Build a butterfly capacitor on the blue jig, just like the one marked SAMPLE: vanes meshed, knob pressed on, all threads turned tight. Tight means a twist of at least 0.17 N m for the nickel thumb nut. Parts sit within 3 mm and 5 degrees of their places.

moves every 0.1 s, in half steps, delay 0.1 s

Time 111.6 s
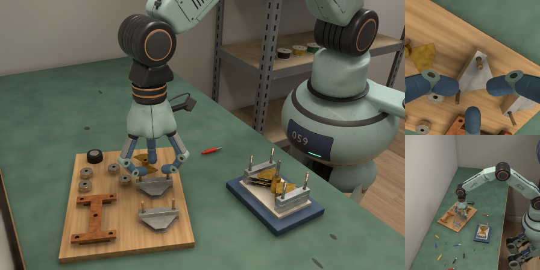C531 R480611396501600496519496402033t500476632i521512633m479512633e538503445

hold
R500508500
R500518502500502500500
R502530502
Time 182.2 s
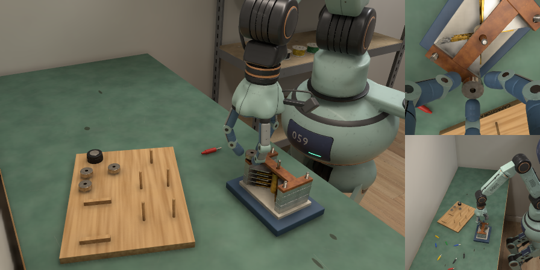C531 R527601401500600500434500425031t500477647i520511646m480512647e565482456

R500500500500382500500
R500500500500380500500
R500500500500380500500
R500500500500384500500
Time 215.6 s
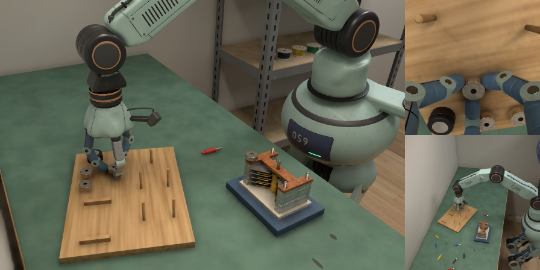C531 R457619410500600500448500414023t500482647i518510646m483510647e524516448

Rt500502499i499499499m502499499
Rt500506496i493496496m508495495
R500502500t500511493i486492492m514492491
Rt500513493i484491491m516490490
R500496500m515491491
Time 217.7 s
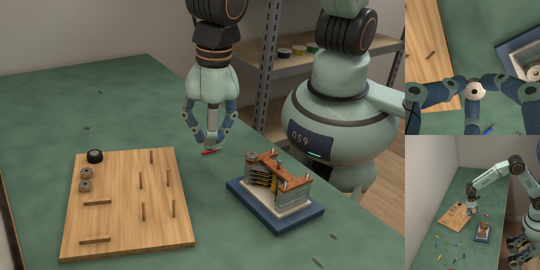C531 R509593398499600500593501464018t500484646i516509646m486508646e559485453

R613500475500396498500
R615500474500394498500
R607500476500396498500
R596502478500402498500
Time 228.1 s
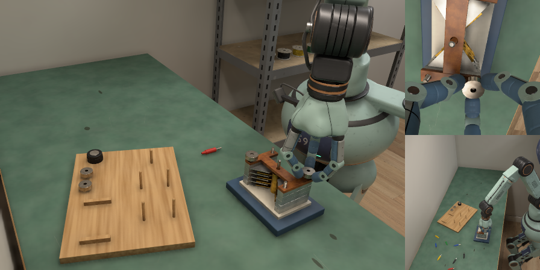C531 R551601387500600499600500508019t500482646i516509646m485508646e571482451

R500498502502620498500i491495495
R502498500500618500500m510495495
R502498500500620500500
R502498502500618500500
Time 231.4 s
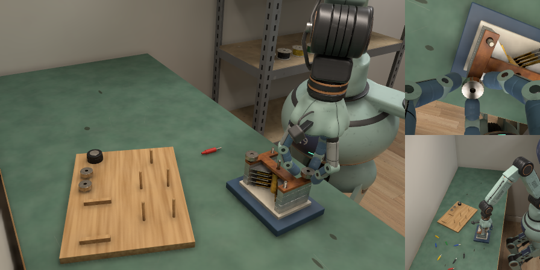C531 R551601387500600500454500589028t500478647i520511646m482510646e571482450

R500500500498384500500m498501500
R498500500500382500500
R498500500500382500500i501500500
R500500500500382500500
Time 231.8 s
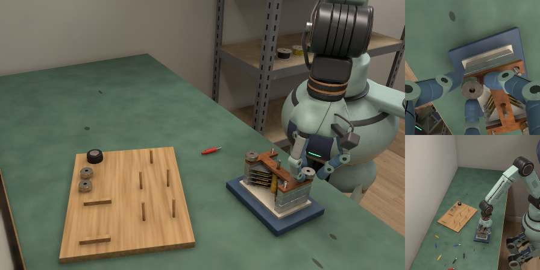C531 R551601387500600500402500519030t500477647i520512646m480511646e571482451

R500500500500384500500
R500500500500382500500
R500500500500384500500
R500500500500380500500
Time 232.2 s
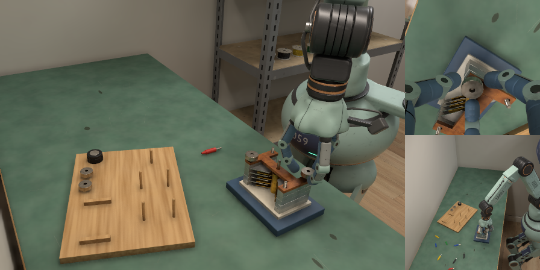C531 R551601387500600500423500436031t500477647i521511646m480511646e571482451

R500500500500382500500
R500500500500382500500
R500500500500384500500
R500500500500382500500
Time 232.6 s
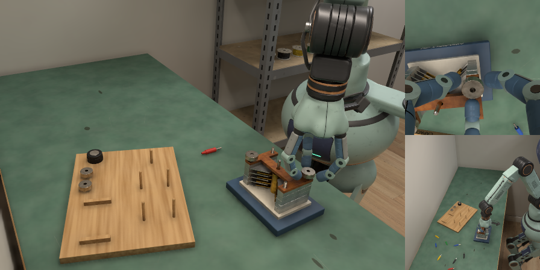C531 R551601387500600500502500400031t500477647i521511646m480511646e571482451

R500500500500382500500
R500500500498382500500
R500500500498382500500
R500500500500382502500
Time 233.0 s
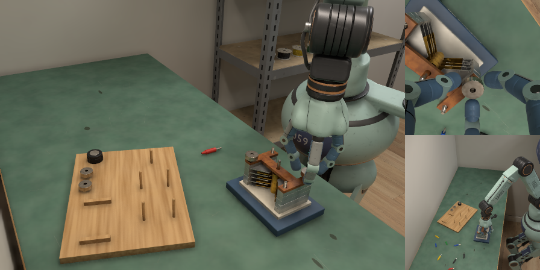C531 R551601387500600500580499439031t500477647i521511646m480511646e571482451

R500500500500382502500
R500500500500384500500
R500500500500384500500
R500500500500382500500
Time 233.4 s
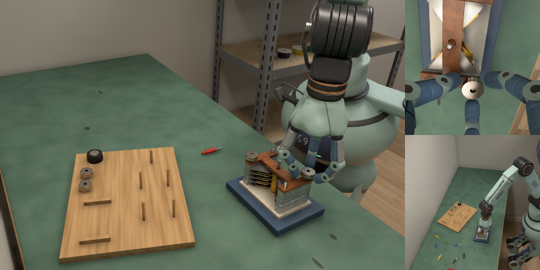C531 R551601387500600500597500525031t500477647i521511646m480511646e571482450

R500502500500382500500
R500502500500390500500
R500500500498432500500
R500500500498476500500
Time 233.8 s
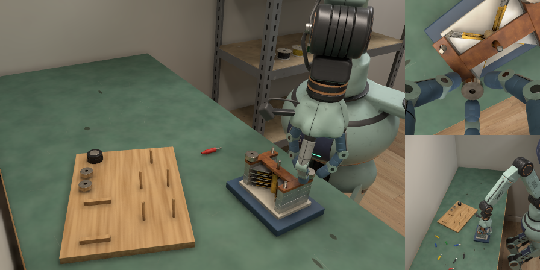C531 R551601387500600500548500588031t500477647i521511646m480511646e571482450

hold
hold
R502500500500504500500t500505500i496498500m504498500
R502500500500510500500
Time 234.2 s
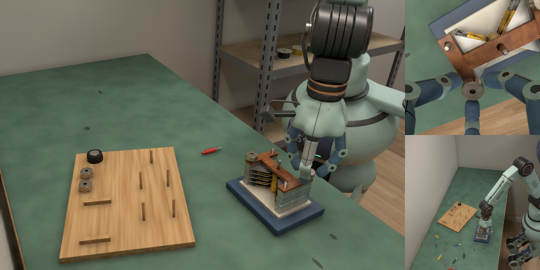C531 R551601387500600500544500590030t500477647i521511646m480511646e571482450

R500500500500516500500t500505500m504498500
R500500500500526500500t500505500i496498500m504498500
R500500500500562500500t500501500i500501500m504498500
R500500500502598500500t500502499i498499499m502499499
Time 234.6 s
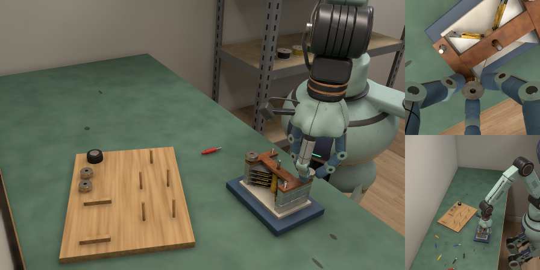C531 R551601387500600500560500580022t500482647i517509647m484510647e571482450

R500500500502614500500t500505497i494497497m506496496
R500500500500620500500t500509495i490494495m509494494
R500500500500620500500t500510496i489495495m509493495
R500500500500618500500
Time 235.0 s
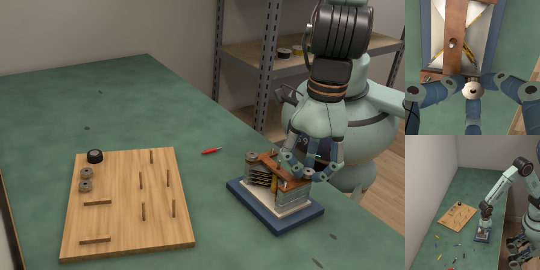C531 R551601387500600500600500507019t500483646i517508646m486509646e571482450

R500498500500620500500
R502498500500618500500
R502500500500620500500i490497496
R502500500500618500500
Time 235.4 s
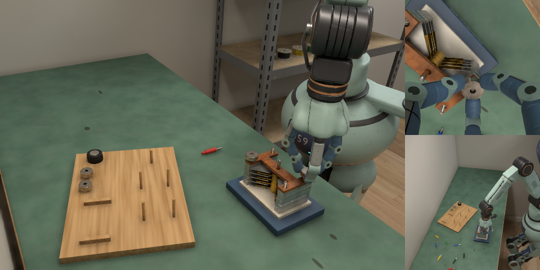C531 R551601387500600500567500426019t500483647i516508646m485509646e571482450

R500498500500618500500
R500498498500618500500
R500500498498618500500t500509496m508492495
R500500498498618500500
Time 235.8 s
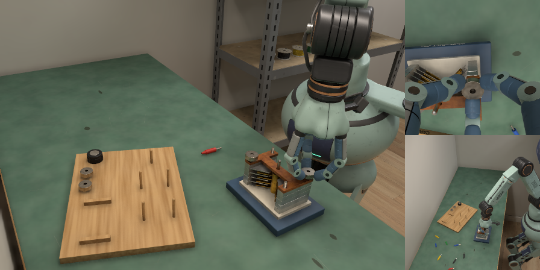C531 R551601387500600501483500401019t500483647i516508646m485509646e571482450

R500498498500616498500
R500498498500620498500
R500500500500620500500
R500498500500618500500
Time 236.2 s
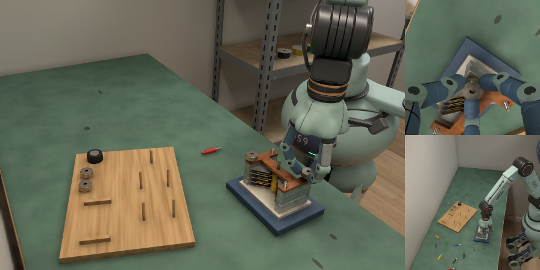C531 R551601387500600500413500451019t500483647i515508646m484508646e571482450

R500498500500618500500
R500498500500618500500
R500498500500618500500
R500498500500618500500
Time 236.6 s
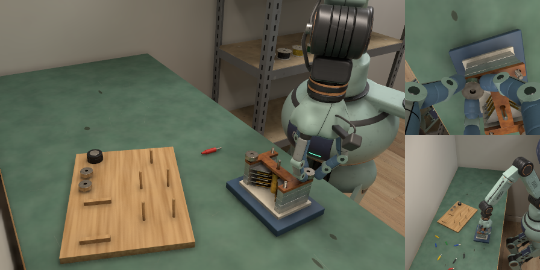C531 R551601387500600500407500537019t500483647i515509646m484508646e571482450

R500498500500620500500
R500498500500618500500
R500498500500618500500
R500498500500610500500
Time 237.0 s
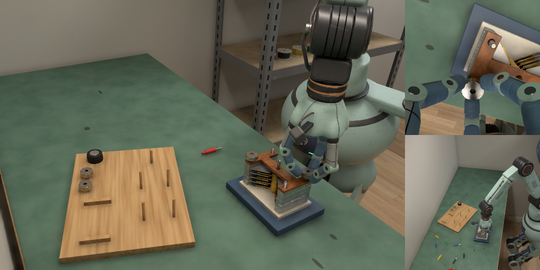C531 R551601387500600500471500596019t500483647i515509646m484508646e571482450

R500498500500570500500
hold
hold
hold
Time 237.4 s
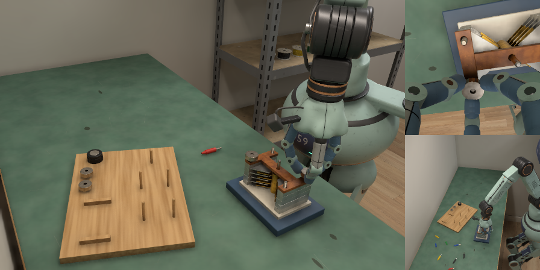C531 R551601387500600500513500599019t500483647i515509646m484508646e571482450

hold
Rt500509495i492495496
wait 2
R500496500500498500500t500505498i496498498m505496498
R500494500500492500500t500500501i500501500m500500501
R500496500500484500500t500498500i502501500m498501500
R500498502500472500500t500496500i503502500m497502499
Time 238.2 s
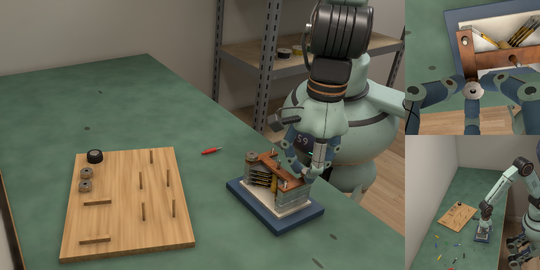C531 R551601387500600500510500599021t500482647i516509646m484509647e571482450

R500498502500438500500i503502500m497502499
R500500500500402500500t500497500i502501500
R500500500500384500500t500498500
R500500500500384500500i501500500
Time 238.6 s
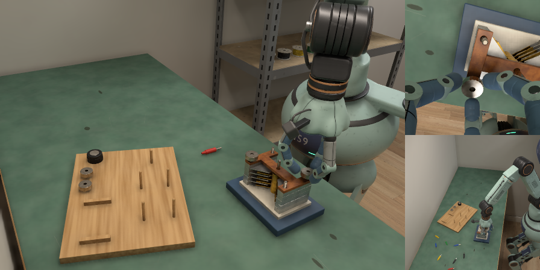C531 R551601387500600500464500593028t500478647i519511646m481511646e571482451

R500500500500382500500t500499500
R500502500500382500500i501501500m500501500
R500500500500380500500
R500500502500380500500
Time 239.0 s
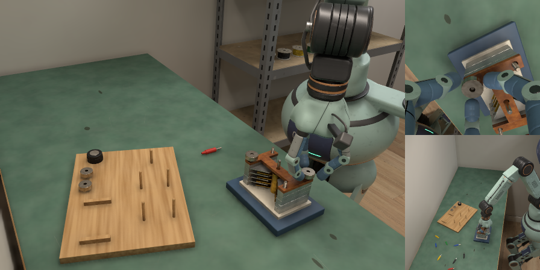C531 R551601387500600500405500532030t500477647i520511646m480511646e571482450

R500500500500380500500
R500500500500380500500
R500500500500380500500
R500500500500384500500
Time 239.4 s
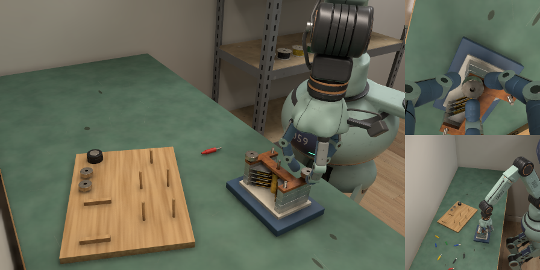C531 R551601387500600500417500444030t500477647i520512646m480512646e571482451

R500500500500382500500
R500500500500380500500
R500500500500382500500
R500500500500384500500
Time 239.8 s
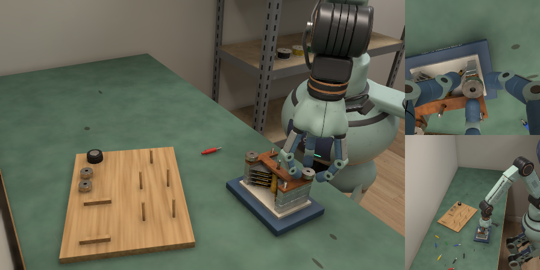C531 R551601387500600500492500400031t500477647i520512646m480512646e571482451

R500500500500382500500
R500500500500382500500
R500500500500380500500
R500500500500380500500
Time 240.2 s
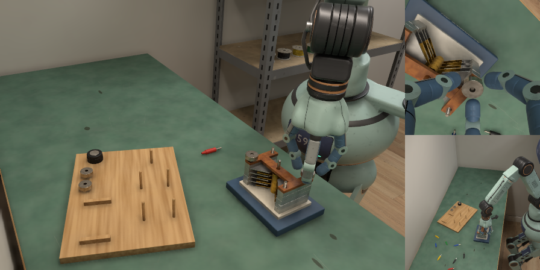C531 R551601387500600500572500430031t500477647i520512646m480512646e571482451

R500500500500384500500
R500500500500382500500
R500500500500380500500
R500500500500382500500
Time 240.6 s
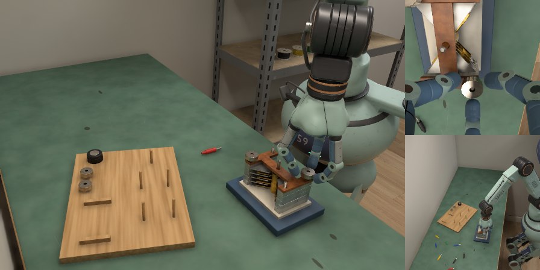C531 R551601387500600500599500513031t500477647i520512646m480512646e571482451

R500502500498384500500
R500502500498392500500
R500502500500430500500
hold
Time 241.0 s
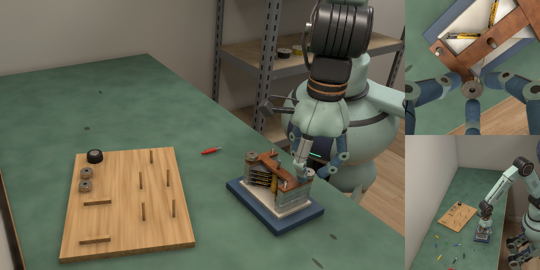C531 R551601387500600500553500585031t500477647i520512646m480512646e571482450

R500500500
hold
Rt500505500i497498500m504498500
R500500500500504500500
R500502498500508500500t500505500i497498500m504497500
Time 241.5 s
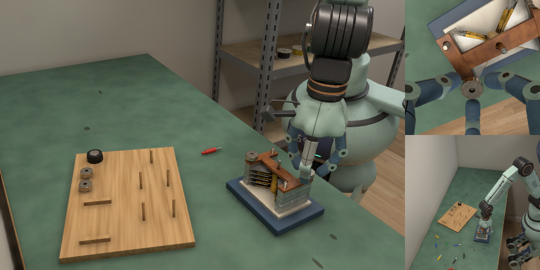C531 R551601387500600500545500589029t500478647i520512646m481512646e571482450

R500502498500514500500t500505500i496498500m504497500
R500500500500526500500t500501500i497498500m499500500
R500500500500564500500i496498500m499500500
R500500500500600500500t500504498i497498498m504497498
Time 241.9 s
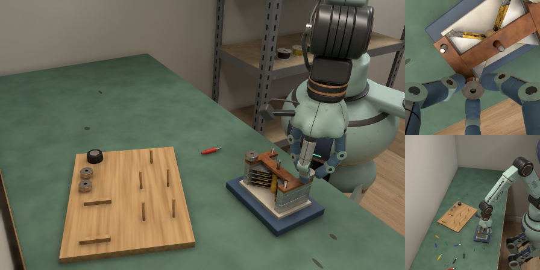C531 R551601387500600500555500583022t500482647i517510647m484510647e571482450

R500500500500616500500t500508496i493497496m509495496
R502500500500618500500t500511495i489496494m512493494
R502500500502618500500
R502498500502618500500i488497495
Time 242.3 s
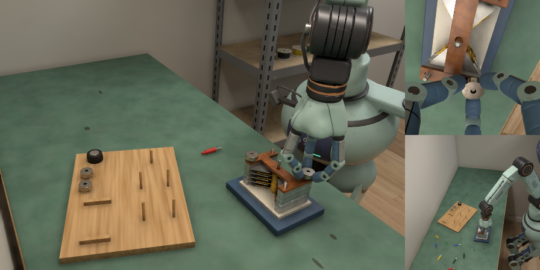C531 R551601387500600500599500517019t500483646i517508646m485509646e571482450

R502498500500618500500m509493495
R502498500500616500500i488498495
R502498498500620500500
R500498498500618500500
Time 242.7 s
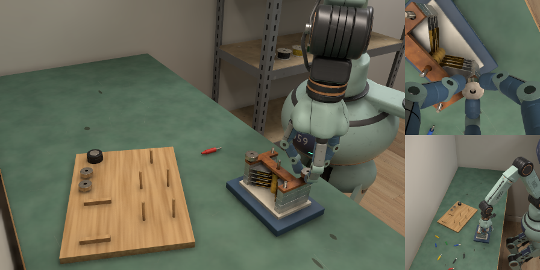C531 R551601387500600500575500434019t500483646i516507646m485509646e571482450

R500498498500618500500
R500498498500618500500
R500498498500616500500
R500498498500618500500
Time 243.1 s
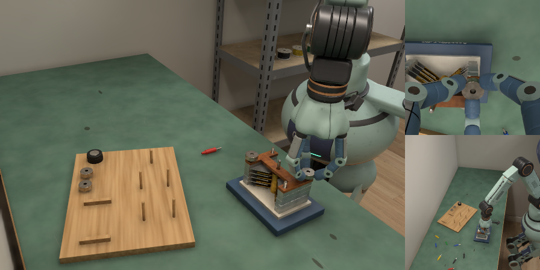C531 R551602387500600500495500400019t500483646i516508646m485509646e571482450

R500498498500618500500
R500498498500620500500
R500498498500620500500
R498498498500620500500
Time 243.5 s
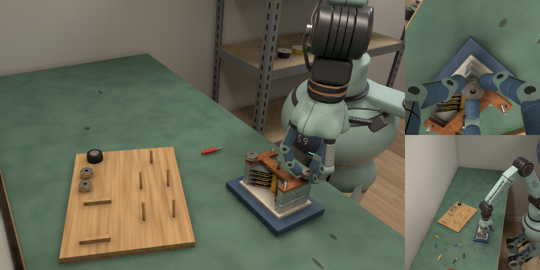C531 R551602387500600501419500441019t500483646i516508646m485509646e571482450

R498498500500616500500
R498498500500618500500
R498498500500618500500
R500498500500620502500
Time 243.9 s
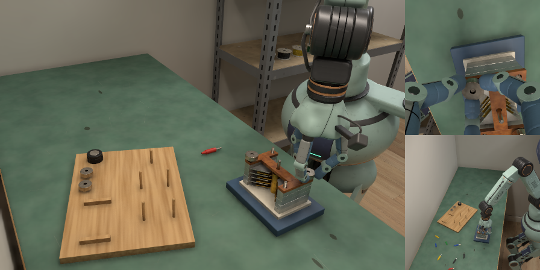C531 R551602387501600500404500526019t500483646i516508646m484509646e571482450

R500498500500618502500i489499495m510493495
R500498500500616500500
R500498502500620500500
R500498502500612500500
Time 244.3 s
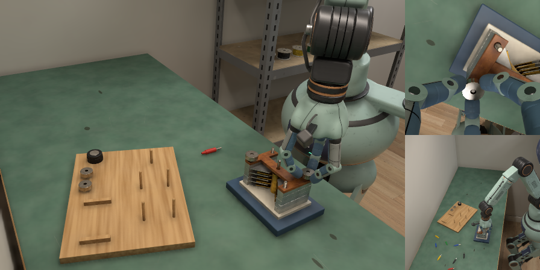C531 R551602387500600500460500592019t500484646i515509646m484509646e571482450

R500498502500566500500
R500498502500522500500
hold
hold
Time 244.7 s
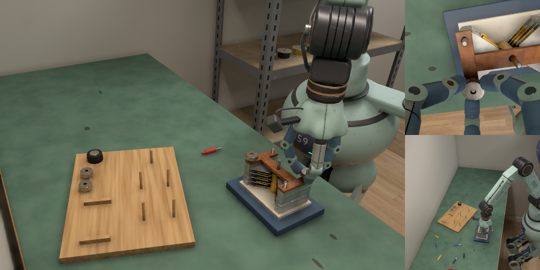C531 R551602387500600500513500599019t500484646i515509646m484509646e571482450

R502496502500496500500t500506498i492498497m508495496
R502496502500492500500t500502499i497499499m503498499
R500496502500484500500t500499500i501501500m499501500
R500494502500472500500t500497500i503502500m497502500
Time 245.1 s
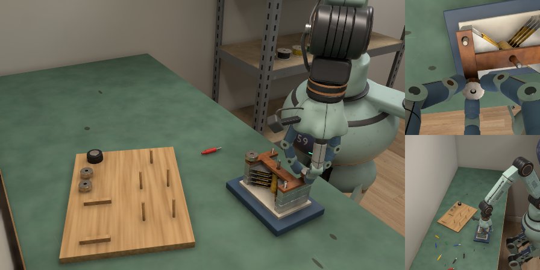C531 R551601387500600500510500599020t500483647i516509646m484509646e571482450

R500496500500438500500t500496500i504502500m496503500
R500498500500402500500t500498499m497502500
R500500500500386500500t500498499i501501500
R500500500500382500500t500498500i501500500
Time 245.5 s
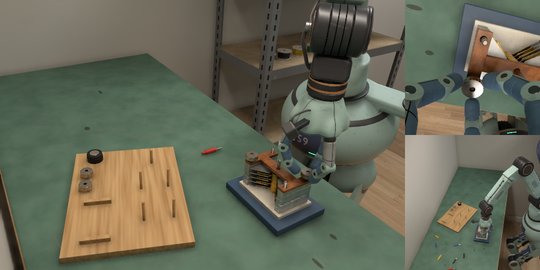C531 R551601387500600500465500594028t500479647i519511646m480511647e571482451

R500500500500382500500
R500500500498382500500i501500500
R500500500498380500500t500499500
R498500500500382500500
